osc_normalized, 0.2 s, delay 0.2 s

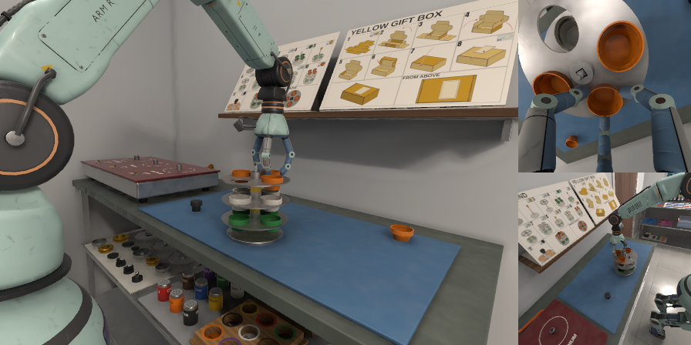R 492 37 174, -2 0 -100, 87 50 -1, 51, tips 0 -34 146, 29 17 146, -29 17 147. Base. Camera -63 -448 291, 72 68 -17, 69 -72 2

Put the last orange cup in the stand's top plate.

[0.021, -0.040, 0.073, 0.005, -0.006, -0.014, 0.17, 0.000, -0.007, 0.000, 0.004, 0.006, 0.000, 0.000, 0.000, 0.000, 0.000, 0.000, 0.000]
